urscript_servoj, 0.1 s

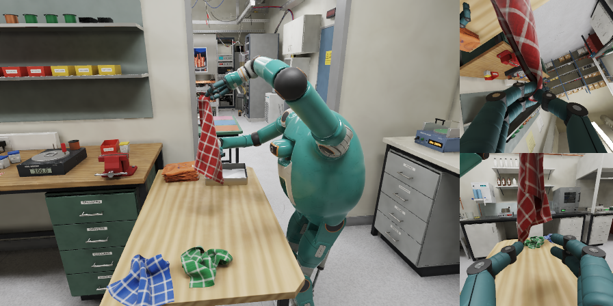R joints 34 54 -26 100 143 -48 9, 465 -103 238, 16 99 1, 99 -16 1, 43, tips 0 -29 145, 12 31 147, -12 30 146. L joints 133 58 -72 113 -106 84 145, 474 34 555, 87 -13 -47, 33 87 37, 0, tips 0 3 141, 12 -7 145, -12 -5 144. Torso joints 482. Base. Camera 495 1114 668, -9 -94 -32, -99 10 -2
servoj([0.5945, 0.9386, -0.4530, 1.7415, 2.4980, -0.8399, 0.1624]) # right
rq_move(169) # right
set_thumb([0.000, -0.029, 0.145]) # right
set_index([0.012, 0.031, 0.147]) # right
set_middle([-0.012, 0.030, 0.146]) # right
servoj([2.3230, 1.0109, -1.2565, 1.9731, -1.8566, 1.4681, 2.5370]) # left
rq_move(255) # left
set_thumb([0.000, 0.003, 0.141]) # left
set_index([0.012, -0.007, 0.145]) # left
set_middle([-0.012, -0.005, 0.144]) # left
set_torso([0.482])
set_base([0.000, 0.000, 0.0000])

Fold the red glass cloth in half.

servoj([0.5917, 0.9355, -0.4632, 1.7714, 2.4793, -0.7929, 0.1773]) # right
rq_move(179) # right
set_thumb([0.000, -0.026, 0.145]) # right
set_index([0.012, 0.028, 0.147]) # right
set_middle([-0.012, 0.027, 0.146]) # right
servoj([2.3633, 0.9385, -1.2848, 1.9312, -1.8642, 1.5642, 2.6238]) # left
set_thumb([0.000, -0.017, 0.128]) # left
set_index([0.012, 0.013, 0.134]) # left
set_middle([-0.012, 0.013, 0.134]) # left
